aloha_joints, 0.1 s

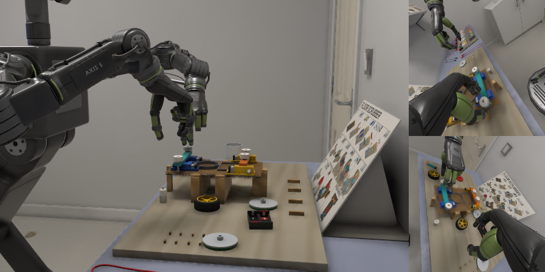R joints 68 59 -48 115 85 -79 6, 452 -207 1044, -1 0 -100, 71 70 -1, 42, tips 15 18 124, 24 76 125, 6 75 125, -10 40 66, -22 39 59. L joints 102 42 -104 106 114 -47 -29, 435 61 979, 0 -1 -100, -11 99 -1, 42, tips 17 -17 124, 24 -75 125, 5 -75 125, -10 -41 59, -22 -41 54. Torso joints 411. Base. Camera 700 -1193 1221, -17 97 -18, 99 17 -1
[1.775, 0.733, -1.817, 1.852, 1.987, -0.828, -0.503, 0.44, 0.017, -0.017, 0.124, 0.024, -0.075, 0.125, 0.005, -0.075, 0.125, -0.010, -0.041, 0.059, -0.022, -0.041, 0.054, 1.181, 1.038, -0.829, 2.010, 1.491, -1.377, 0.109, 0.44, 0.015, 0.018, 0.124, 0.024, 0.076, 0.125, 0.006, 0.075, 0.125, -0.010, 0.040, 0.066, -0.022, 0.039, 0.059, 0.411, 0.000, 0.000, 0.000]

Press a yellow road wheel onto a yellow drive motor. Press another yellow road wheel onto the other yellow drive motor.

[1.783, 0.735, -1.807, 1.851, 1.997, -0.844, -0.500, 0.44, 0.015, -0.018, 0.124, 0.023, -0.075, 0.125, 0.006, -0.075, 0.125, -0.010, -0.040, 0.062, -0.021, -0.040, 0.057, 1.181, 1.037, -0.829, 2.009, 1.491, -1.377, 0.109, 0.44, 0.015, 0.018, 0.124, 0.024, 0.076, 0.125, 0.007, 0.076, 0.126, -0.010, 0.040, 0.066, -0.021, 0.039, 0.059, 0.411, 0.000, 0.000, 0.000]
